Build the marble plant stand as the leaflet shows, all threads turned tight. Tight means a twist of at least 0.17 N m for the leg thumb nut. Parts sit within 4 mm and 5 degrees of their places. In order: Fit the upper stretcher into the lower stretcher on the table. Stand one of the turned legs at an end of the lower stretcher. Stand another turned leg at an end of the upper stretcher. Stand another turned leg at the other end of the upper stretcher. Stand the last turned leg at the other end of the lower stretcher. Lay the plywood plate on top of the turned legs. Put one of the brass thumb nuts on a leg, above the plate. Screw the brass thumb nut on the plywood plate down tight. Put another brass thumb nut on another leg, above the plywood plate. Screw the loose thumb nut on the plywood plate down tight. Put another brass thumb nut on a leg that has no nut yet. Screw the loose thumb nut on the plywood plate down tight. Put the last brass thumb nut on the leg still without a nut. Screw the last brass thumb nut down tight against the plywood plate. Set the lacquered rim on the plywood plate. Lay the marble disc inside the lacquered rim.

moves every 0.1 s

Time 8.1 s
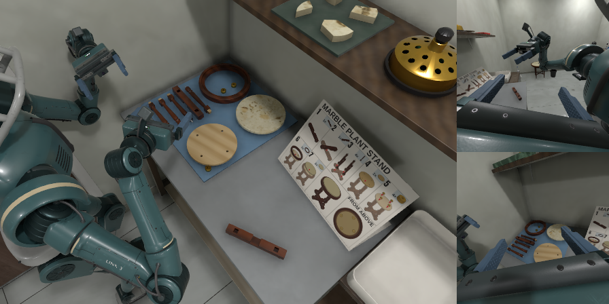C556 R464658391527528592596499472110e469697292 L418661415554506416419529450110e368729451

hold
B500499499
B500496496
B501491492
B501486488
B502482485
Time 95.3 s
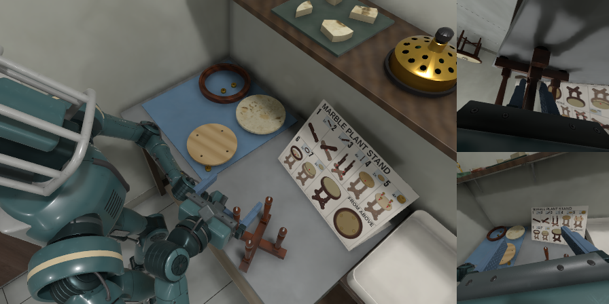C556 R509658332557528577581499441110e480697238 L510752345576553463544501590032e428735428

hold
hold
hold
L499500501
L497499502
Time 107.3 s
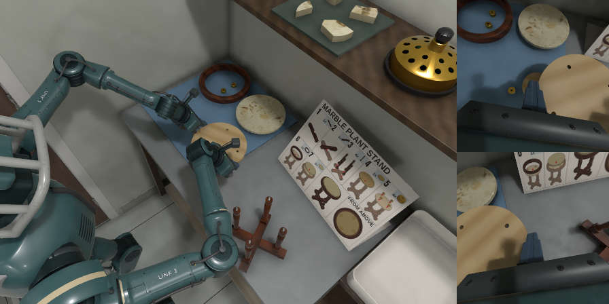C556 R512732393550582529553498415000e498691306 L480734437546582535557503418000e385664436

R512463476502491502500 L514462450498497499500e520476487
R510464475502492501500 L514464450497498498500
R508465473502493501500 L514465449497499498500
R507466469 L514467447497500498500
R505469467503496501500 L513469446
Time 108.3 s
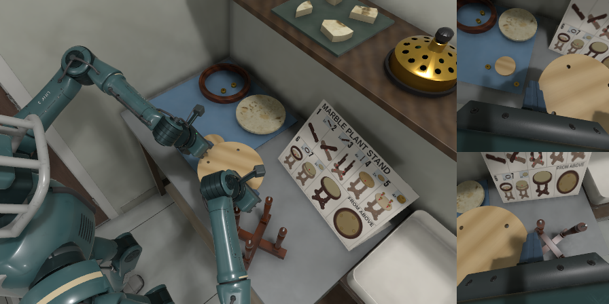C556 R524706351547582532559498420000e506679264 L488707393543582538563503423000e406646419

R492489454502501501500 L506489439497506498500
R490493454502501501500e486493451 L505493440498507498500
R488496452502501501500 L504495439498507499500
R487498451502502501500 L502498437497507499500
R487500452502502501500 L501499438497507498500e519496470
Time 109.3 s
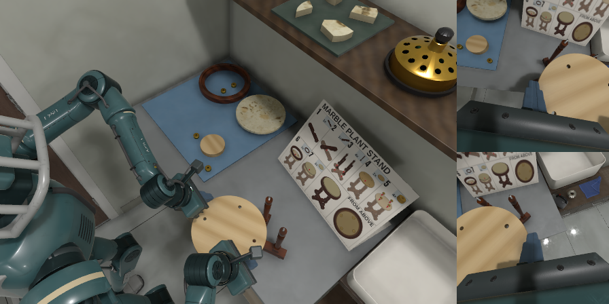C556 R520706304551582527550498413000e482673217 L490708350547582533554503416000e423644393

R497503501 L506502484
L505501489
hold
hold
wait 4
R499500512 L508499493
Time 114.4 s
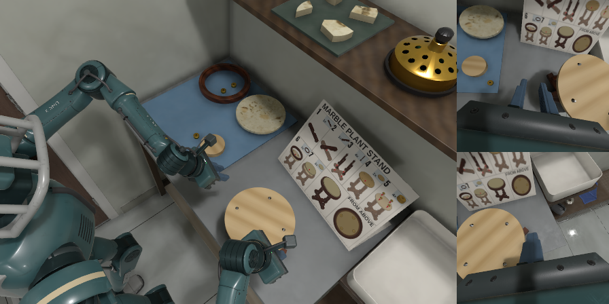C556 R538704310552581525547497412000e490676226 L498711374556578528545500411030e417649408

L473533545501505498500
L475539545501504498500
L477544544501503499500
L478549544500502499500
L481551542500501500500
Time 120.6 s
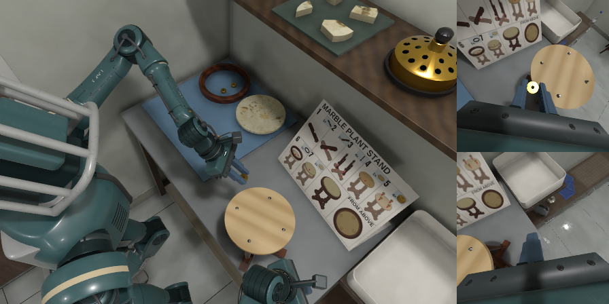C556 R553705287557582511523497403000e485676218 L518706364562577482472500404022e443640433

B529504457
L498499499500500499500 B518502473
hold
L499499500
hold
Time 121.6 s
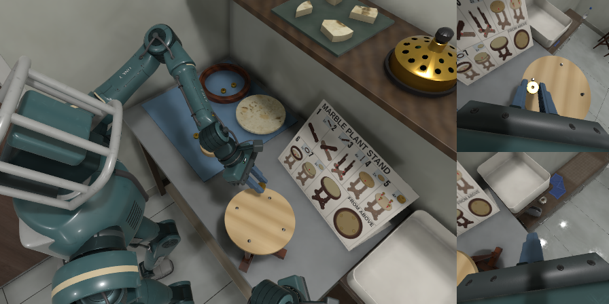C556 R556704279558582506515497401000e482676216 L527705358560576477464500407022e459641434

L500501499
L501506498
L502511497500501501500
L502512497
L502510499
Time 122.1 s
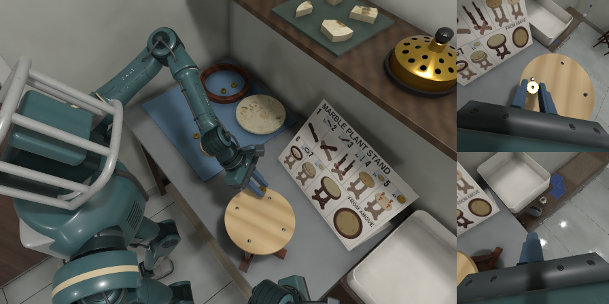C556 R556704279558582506515497401000e482676216 L528709357559577476463500407022e461642433

L501506500
L501502500
hold
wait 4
L503501498
L507502497
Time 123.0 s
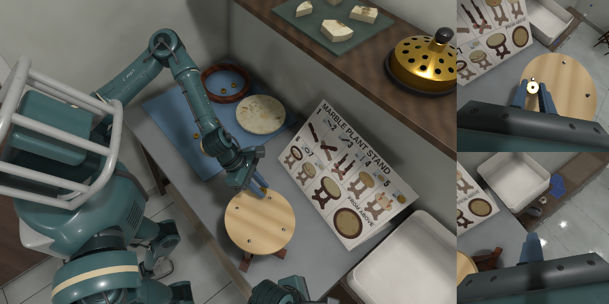C556 R556704279558582506515497401000e482676216 L529711357560577476463500407022e462643433

L511504495
L513505494
L510504496
L506502498
L502501499500500499500
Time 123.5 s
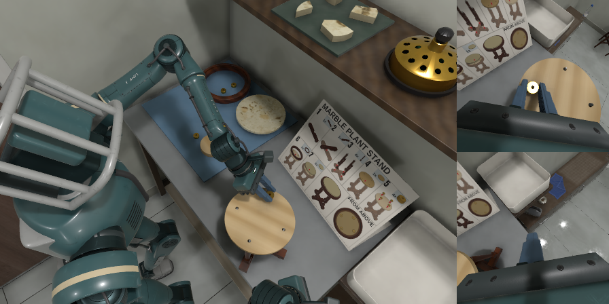C556 R556704279558582506515497401000e482676216 L534712355559577476463500407022e465645429

hold
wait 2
L500500500
L500501501
L501502501
L500504501
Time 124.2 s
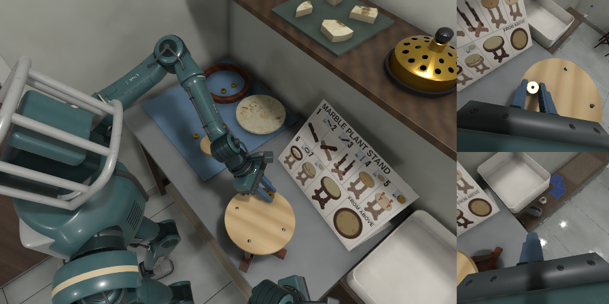C556 R556704279558582506515497401000e482676216 L534713355560576476463500407022e465646429

L500505500
L500506500
L500500500
hold
hold
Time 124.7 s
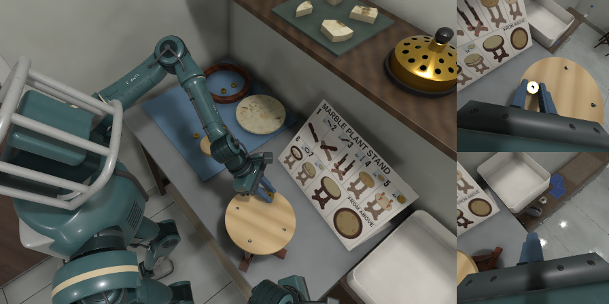C556 R556704279558582506515497401000e482676216 L534714355560576476463500407022e465646429

hold
hold
hold
L500500500500506500500
L500500500500511500500
L500499500500514500500
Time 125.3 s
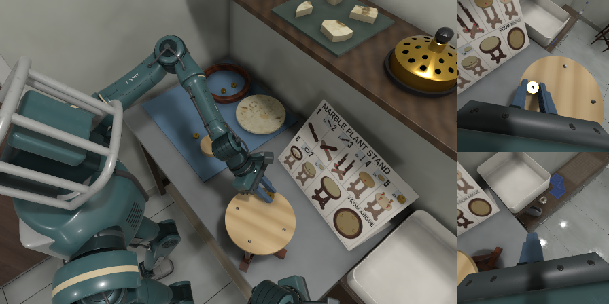C556 R556704279558582506515497401000e482676216 L534714355558576471456500410022e465647431

L500499500500513500500
L500498500500509500500
L500497500
hold
hold
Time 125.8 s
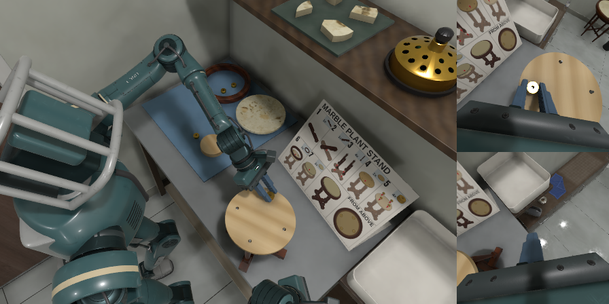C556 R556704279558582506515497401000e482676216 L534714355553577464444499417022e464648433

L500498500
hold
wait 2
R498499509496493500536 L500500500
R495499519490485501500 L500501500501500499516
R492498531484474502500
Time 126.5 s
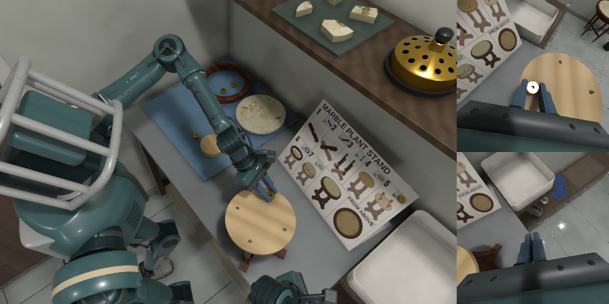C556 R555704282557582506524491403008e485676218 L534714354553577464444500417022e464648433

R490498540479465502500 L500500501500500500500
R489498546476458502500 L498499501
R488499547474455502500 L497495502500499500506
R489499545475455502500 L493487508499496500500
R490499542477456502500e527492532 L489482517498492500500
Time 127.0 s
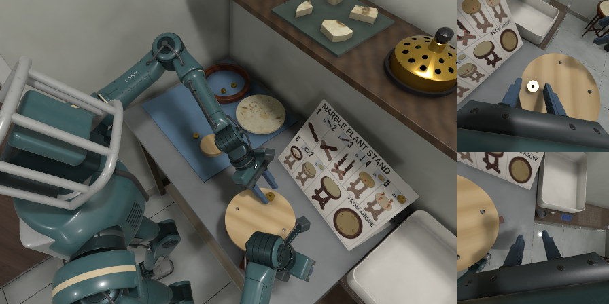C556 R549703305548587508580460455036e501677232 L532711356554576465446500416044e462646434

R490499540478454502500 L486488532497484501500
R490499540477452502500 L485498545496476502500
R491500539478451502500 L485509556496469502500e477499522
R492501538479451503500 L484517562497463503500
R493502534481452503500 L480524565498457504500
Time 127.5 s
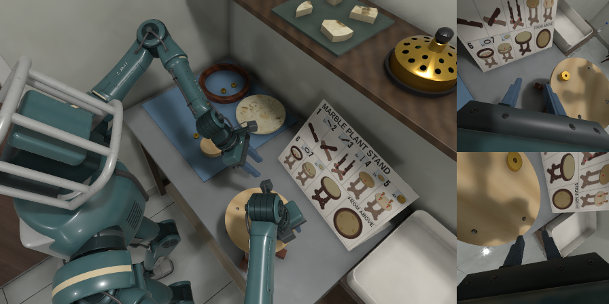C556 R545703324539592509584461538036e511673250 L525710376563576484482494402044e450645446

R493503531483454503500 L476528565499453504500
R493503530484452504500 L473529562500453504500
R492503530484449505500 L470529558500454504500e502510502
R492504528485449506500 L466531556501452504500e505510501
R492504525486450507500 L461532554501451504500e506513500
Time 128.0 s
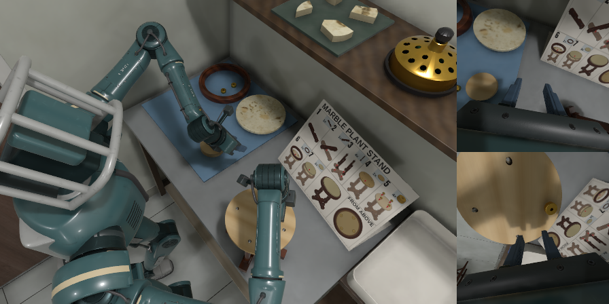C556 R540705342523597507513490599036e517670266 L509725411548579538567495426044e448650450

R492504522488451508500 L459530549502454504500
R491503520490452509500 L456528545502456504500
R491503519492454509500 L452529544502456503500
R492503517495460509500 L450529542502457502500
R493504514496469507500 L448529539503458502500
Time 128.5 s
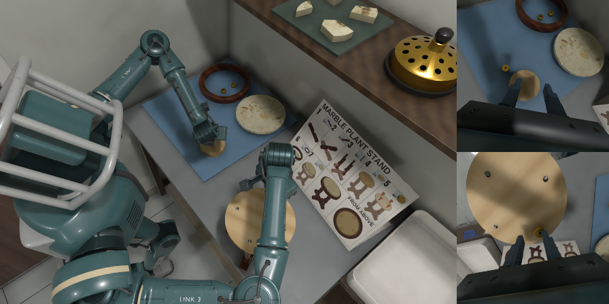C556 R536707352504600502436501577036e518669280 L486740435502579562600500497044e446660454

R495503509498479505500 L450528534502462502500e482518514
R498502504499490502500 L463526524502473501500e488514509
L477525516501484500500
R500500500 L488521509501492500500
L496515504e498514502
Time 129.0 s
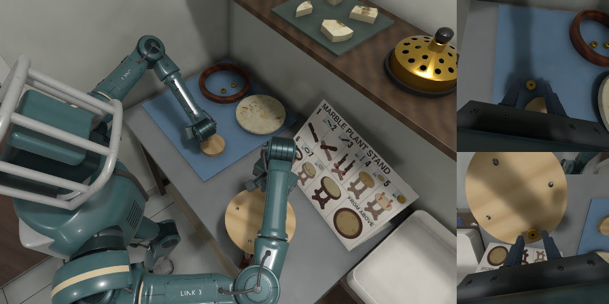C556 R535708355500600500422500563036e518669284 L468753447474576559592500540044e440668459

L500507501e499509501
hold
hold
hold
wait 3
R500503500 L499506503
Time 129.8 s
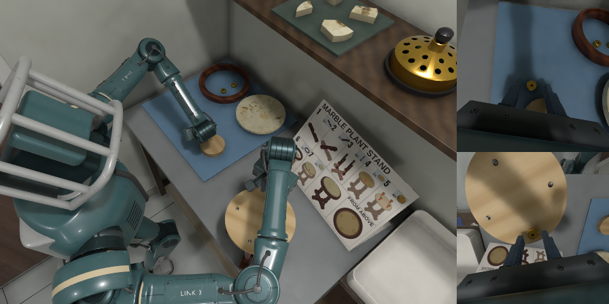C556 R534708355500600500423500563036e518669284 L469755447474576559592500539044e439670459

R500507500 L498513505e496510503
R500511500e500502498 L497519507499500500500e494517503
R500511500e500505499 L498520507e495516501
R500509500 L499517505
R500506500500500500483 L499511501500500500460
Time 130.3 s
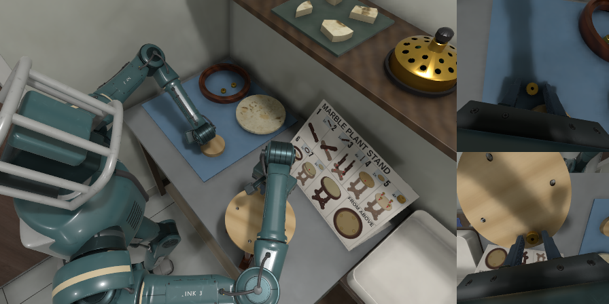C556 R534712355500600500423500563034e518672283 L467764450474577558592501540044e438677460

L500505500500500500460
L500502500500500500460
R500500500 L500500500500500500464
hold
hold
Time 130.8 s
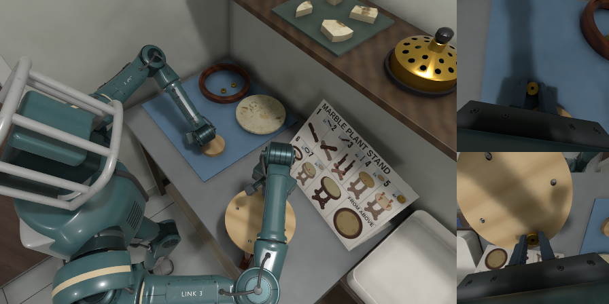C556 R535713355500600500423500563023e518672283 L467764450474577558592501540023e438677460

R500500500500504500500
R500500500500525500500
R500500500500547499500
R500500500500559499500
R500500500500561499500
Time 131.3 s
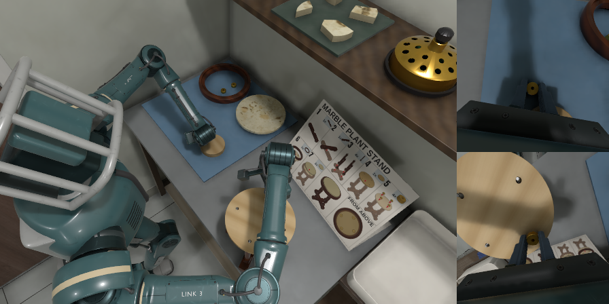C556 R535713355500600500467500595023e518672283 L467764450474577558592501540023e438677460

R500500500500562499500
R500500500500562499500
R500500500500562500500
R500500500500562500500
R500500500500562499500
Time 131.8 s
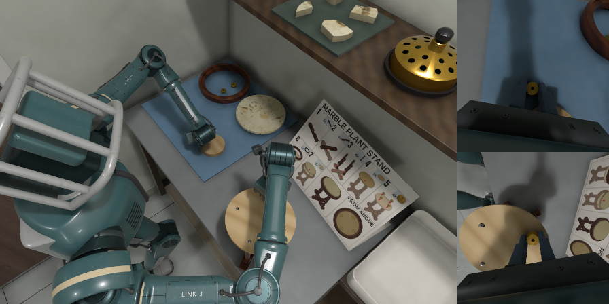C556 R535713355500600500578500563023e518672283 L467764450474577558592501540023e438677460

R500500500499562499500
R500500500499562499500
R500500500500561499500
R500500500500561499500
R500500500500562499500
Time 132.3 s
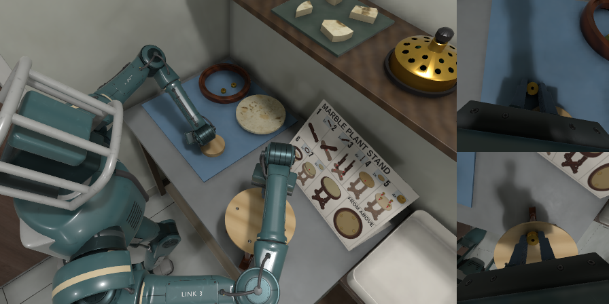C556 R535713355500600500591500458023e518672283 L467764450474577558592501540023e438677460

R500500500500562499500
R500500500500561499500
R500500500500561499500
R500500500499562500500
R500500500499563500500
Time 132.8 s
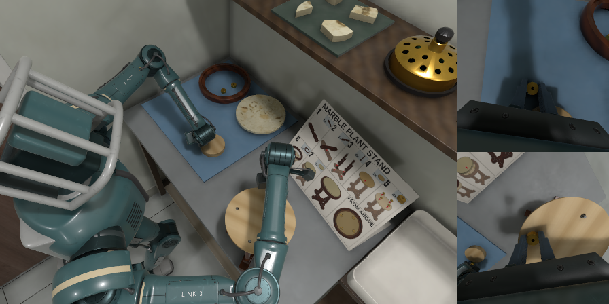C556 R535713355500600500503500400023e518672283 L467764450474577558592501540023e438677460

R500500500499563499500
R500500499499562499500
R500500499500562499500
R500500500500562500500
R500500500500558500500
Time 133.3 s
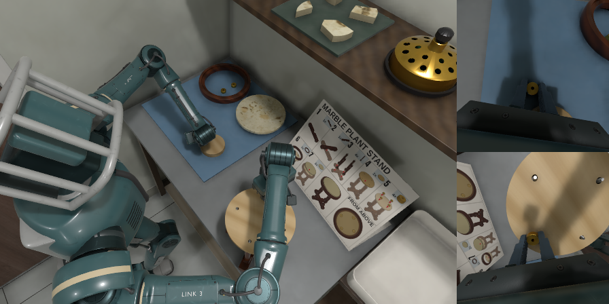C556 R535713355500600500411500454023e518672283 L467764450474577559592501540023e438677460

R500500500500537500500
R500500500
hold
hold
R500500500500475500510 L500497500
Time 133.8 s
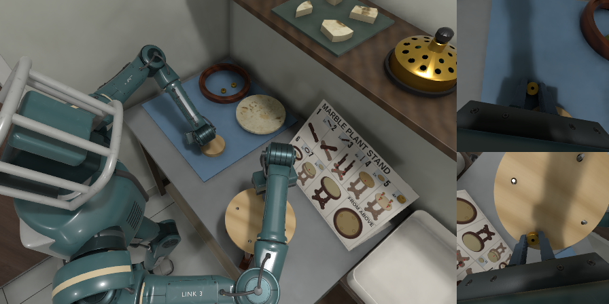C556 R535713355500600500404500471023e518672283 L467764450474577558592501540023e438677460

R500500500500450500508 L500493500
R500500500500439500500 L502483498499502500500
R500500500500438501500 L505472496497506501500
R500500500500438501500 L513463489492515503500
R500500500500437501500 L522459481488526505500
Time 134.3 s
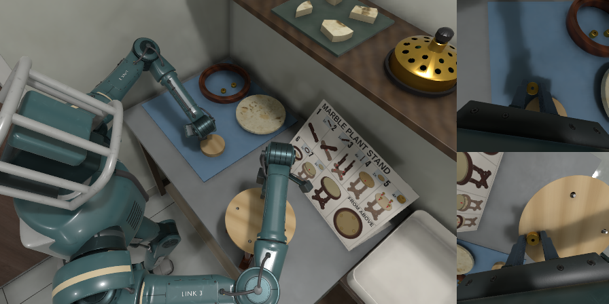C556 R535713355500600500481500402031e518672283 L471751447481581555597506525023e435672462

R500500500501438501500 L530458472484536506500e496474499
R500500500501438501500 L536459466483543506500e495474500
R500500500501438500500 L539461462483547504500e497478498
R500500500500438500500 L539464460485548502500e499482497
R500499500500438501500 L539464457487549499500
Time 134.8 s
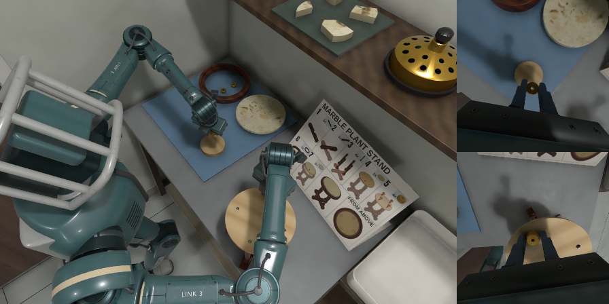C556 R535713355500600500580500440031e518672283 L490731428510594533584510446023e433660461

R500500500500437501500 L539463452489550496500
R500500500500438501500 L534466451492548492500
R500500500500438500500 L529469451494545489500
R500500500501438501500 L524471450497544486500e503496498
R500500500501438501500 L520472449499542483500e504496497
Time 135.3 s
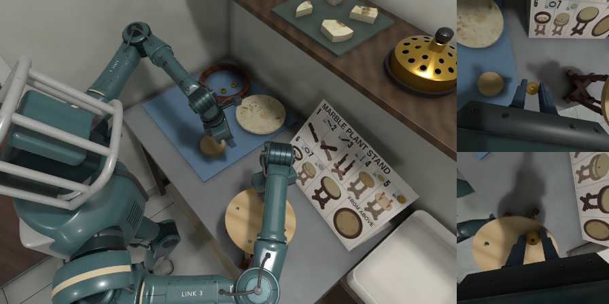C556 R535713355500600500588500547031e518672283 L506715402541591500515493401023e435656459

R500500500500438501500 L514473446501541479500e502495498
R499500500500438500500 L508475447502538478500e504499497
R499499500500438501500 L503481458502528483500
R500500500500437501500 L500488472502518489500
R501500500500437501500 L499495487501508494500
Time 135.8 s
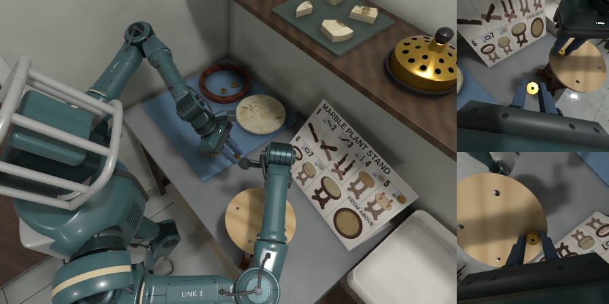C556 R535713355500600500497500600031e518672283 L509705381559577476463499407023e437655458

R500500500500437501500
R500500500500438501500
R500500501501446501488
R500500500500487500500
R500500500500533499500
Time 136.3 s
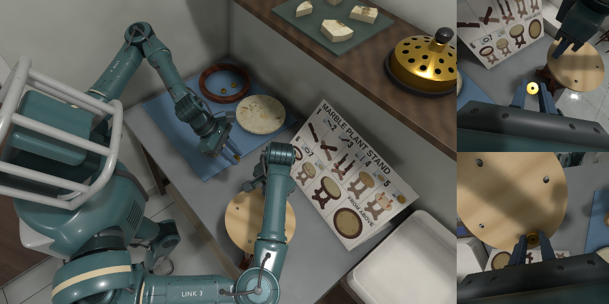C556 R534713355500600500437500577024e518672283 L509705381560577476463500407023e437655458

R500500500500557499500
R500500500500562499500
R500500500499563499500
R500500500499562499500
R500500499499562499500
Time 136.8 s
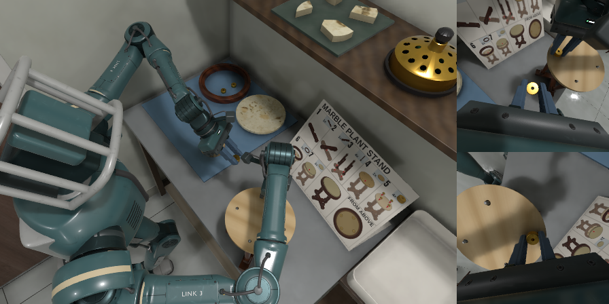C556 R534713355500600500541500591024e518672283 L509705381560577476463500407023e437655458

R500500499500562499500
R500500499500562500500
R500500500500562500500
R500500500499562500500
R500500500499563499500
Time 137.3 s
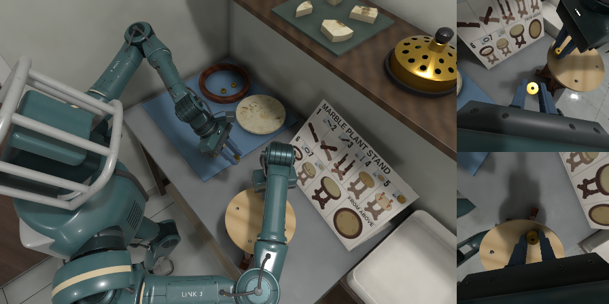C556 R535713355500600500600500503024e518673283 L509705381560577476463500407023e437655458

R500500500499562499500
R500500500500562499500
R500500500500563499500
R500500500500562499500
R500500500499562499500
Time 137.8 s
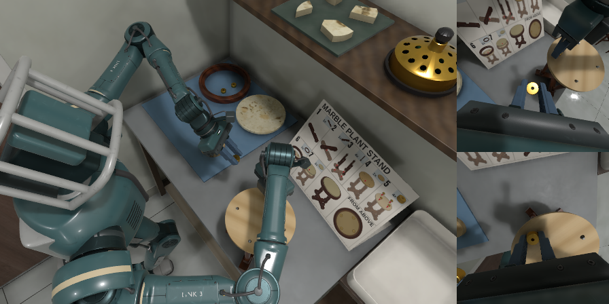C556 R534713355500600501546500411024e518673283 L509705381560577476463500407023e437655458

R500500500499562499500e500497501
R500500500499562499500
R500500499499563499500
R500500499499562499500
R500500499499562500500
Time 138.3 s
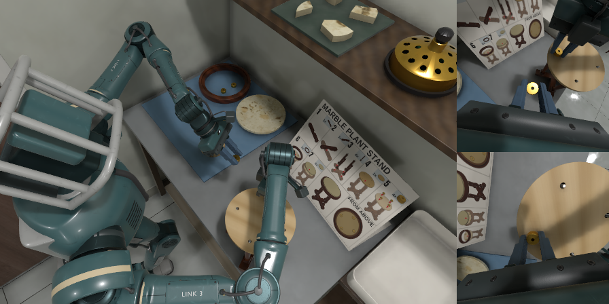C556 R535713355500600500441500420024e518672283 L509705381560577476463500407023e437655458

R500500500500563500500
R500500500499558500500
R500500500499537500500
R500500500500516500500
R500500500500503500500
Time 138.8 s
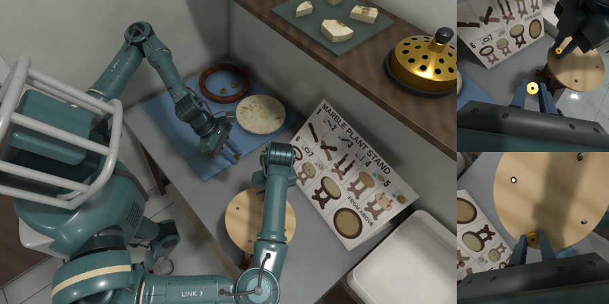C556 R535713355500600500403500474024e518672283 L509705381560577476463500407023e437655458

hold
R500500500500495500510
R500500500500475500507
R500500500500453500500
R500500500500440501500
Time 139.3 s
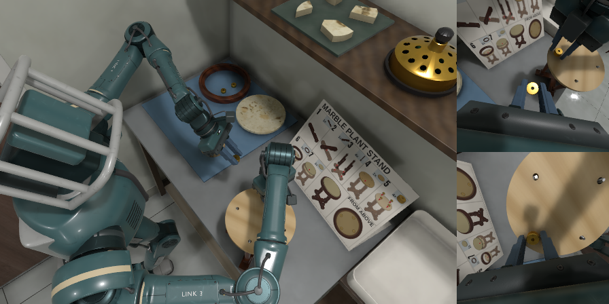C556 R535713355500600500424500435031e518672283 L509705381560577476463500407023e437655458

R500500500500438501500
R500500500500437501500
R500500500500438500500
R500499500501437501500
R500499500501438501500
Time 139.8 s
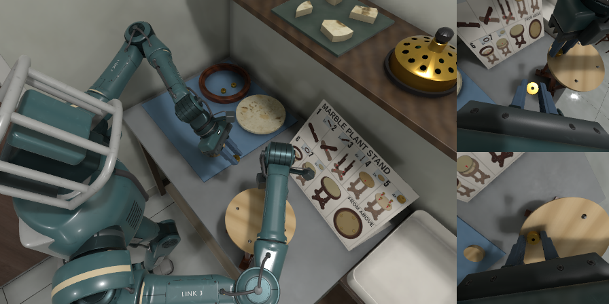C556 R535713355500600500526500403031e518672283 L509705381560577476463500407023e437655458

R500500500500438501500
R500501500500437500500
R500500500500438500500
R500500500501438501500
R500500500500438501500
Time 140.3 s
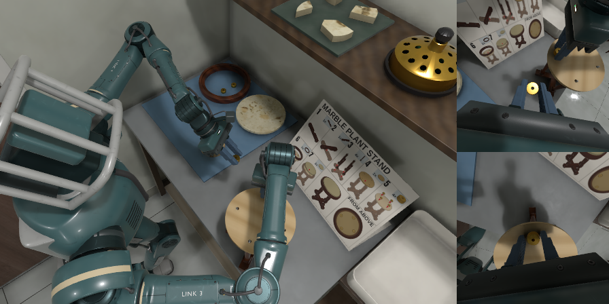C556 R535713355500600500598500481031e518672283 L509705381560577476463500407023e437655458

R500500500500438501500
R500499500500438501500
R500499500500437501500
R500500500501438501500
R500500500501438501500
